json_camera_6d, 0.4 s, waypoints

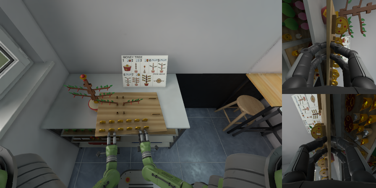R 9 279 856, -17 -66 73, -14 75 65, 1, tips 18 -10 145, 18 8 146, -18 8 146, -18 -10 146. L -201 279 809, -17 -66 73, 14 -75 -65, 1, tips 19 7 145, 18 -10 146, -18 -9 146, -18 8 145. Base. Head 0 52. Camera 881, 0 -61 -79
{"right": {"position": [0.009, 0.279, 0.856], "rotation": [0.976, -0.008, 0.216, -0.138, 0.748, 0.649], "gripper": 0.001, "thumb": [0.018, -0.010, 0.145], "index": [0.018, 0.008, 0.146], "middle": [-0.018, 0.008, 0.146], "ring": [-0.018, -0.010, 0.146]}, "left": {"position": [-0.201, 0.279, 0.809], "rotation": [-0.975, 0.011, -0.221, 0.139, -0.747, -0.650], "gripper": 0.001, "thumb": [0.019, 0.007, 0.145], "index": [0.018, -0.010, 0.146], "middle": [-0.018, -0.009, 0.146], "ring": [-0.018, 0.008, 0.145]}, "base": [0.000, 0.000, 0.000], "head": [0.000, 0.909]}

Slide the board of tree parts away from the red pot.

{"right": {"position": [0.013, 0.277, 0.852], "rotation": [0.973, 0.007, 0.232, -0.158, 0.752, 0.640], "gripper": 0.000, "thumb": [0.018, 0.019, 0.127], "index": [0.018, -0.033, 0.115], "middle": [-0.018, -0.033, 0.115], "ring": [-0.018, 0.030, 0.117]}, "left": {"position": [-0.197, 0.275, 0.801], "rotation": [-0.971, -0.006, -0.241, 0.163, -0.753, -0.638], "gripper": 0.000, "thumb": [0.019, -0.019, 0.128], "index": [0.018, 0.032, 0.115], "middle": [-0.018, 0.031, 0.116], "ring": [-0.018, -0.031, 0.116]}, "base": [0.000, 0.000, 0.000], "head": [-0.001, 0.909]}
